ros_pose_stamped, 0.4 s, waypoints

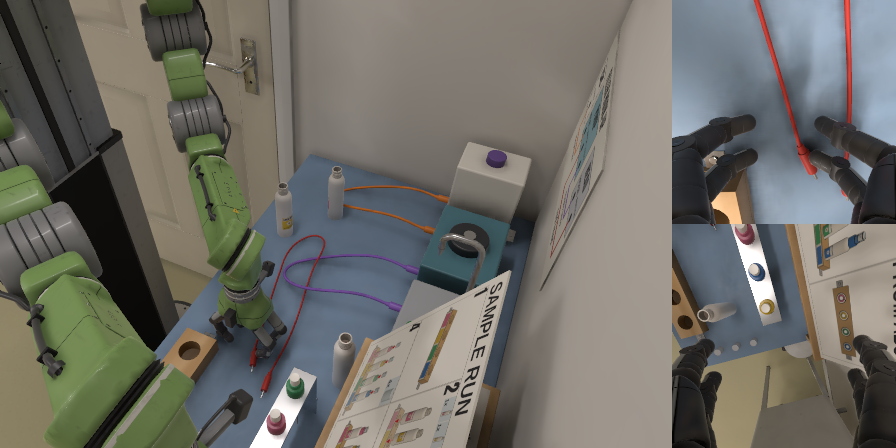R 539 -417 276, 5 3 -100, 97 -22 4, 126, tips 18 -74 147, 18 74 147, -18 74 147, -18 -74 147. L 368 -84 14, 0 0 -100, 100 -5 0, 52, tips 18 35 141, 18 -33 141, -18 -33 140, -18 33 140. Base. Camera 710 -512 867, -27 65 -71, 91 41 3
right_pose: {position: {x: 0.5386, y: -0.4172, z: 0.2763}, orientation: {x: 0.780, y: 0.625, z: 0.030, w: 0.003}}
right_gripper: {position: 0.1261}
right_thumb: {thumb_x: 0.0184, thumb_y: -0.0739, thumb_z: 0.1467}
right_index: {index_x: 0.0184, index_y: 0.0737, index_z: 0.1467}
right_middle: {middle_x: -0.0184, middle_y: 0.0737, middle_z: 0.1467}
right_ring: {ring_x: -0.0184, ring_y: -0.0737, ring_z: 0.1467}
left_pose: {position: {x: 0.3681, y: -0.0843, z: 0.0137}, orientation: {x: 0.724, y: 0.689, z: 0.000, w: 0.000}}
left_gripper: {position: 0.0522}
left_thumb: {thumb_x: 0.0184, thumb_y: 0.0348, thumb_z: 0.1412}
left_index: {index_x: 0.0184, index_y: -0.0333, index_z: 0.1406}
left_middle: {middle_x: -0.0184, middle_y: -0.0332, middle_z: 0.1404}
left_ring: {ring_x: -0.0184, ring_y: 0.0332, ring_z: 0.1405}
base: {forward: 0.0000, left: 0.0000, turn_left: 0.000}

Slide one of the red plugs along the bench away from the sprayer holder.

right_pose: {position: {x: 0.5388, y: -0.4173, z: 0.2762}, orientation: {x: 0.780, y: 0.625, z: 0.030, w: 0.003}}
right_index: {index_x: 0.0184, index_y: 0.0736, index_z: 0.1467}
right_middle: {middle_x: -0.0184, middle_y: 0.0736, middle_z: 0.1467}
right_ring: {ring_x: -0.0184, ring_y: -0.0736, ring_z: 0.1467}
left_pose: {position: {x: 0.3654, y: -0.0840, z: 0.0065}, orientation: {x: 0.724, y: 0.689, z: 0.000, w: 0.000}}
left_gripper: {position: 0.0532}
left_thumb: {thumb_x: 0.0184, thumb_y: 0.0362, thumb_z: 0.1361}
left_index: {index_x: 0.0184, index_y: -0.0340, index_z: 0.1337}
left_middle: {middle_x: -0.0184, middle_y: -0.0339, middle_z: 0.1336}
left_ring: {ring_x: -0.0184, ring_y: 0.0361, ring_z: 0.1365}
base: {forward: 0.0002, left: 0.0000, turn_left: 0.000}
